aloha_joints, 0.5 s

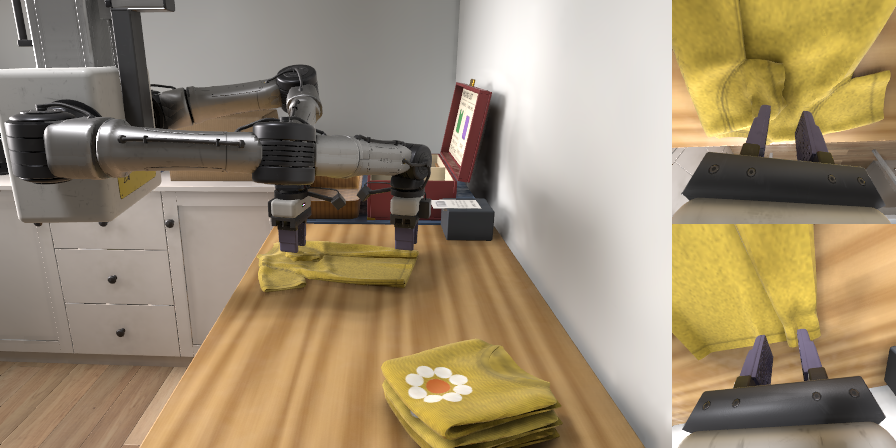R joints 88 5 -102 55 95 -79 -112, 647 -12 49, 0 0 -100, 31 95 0, 33. L joints 100 12 -113 111 92 -67 78, 405 -15 48, 0 0 -100, -31 -95 0, 33. Torso joints 339. Base. Camera 495 -1065 427, 0 95 -31, 100 -1 -1
[1.743, 0.217, -1.978, 1.944, 1.597, -1.164, 1.368, 0.35, 1.541, 0.086, -1.776, 0.956, 1.665, -1.383, -1.957, 0.35, 0.339, 0.000, 0.000, 0.000]

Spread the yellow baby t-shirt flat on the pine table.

[1.800, 0.078, -1.885, 1.883, 1.707, -1.221, 1.427, 0.35, 1.616, 0.283, -1.748, 1.214, 1.671, -1.432, -1.900, 0.35, 0.338, 0.000, 0.000, 0.000]
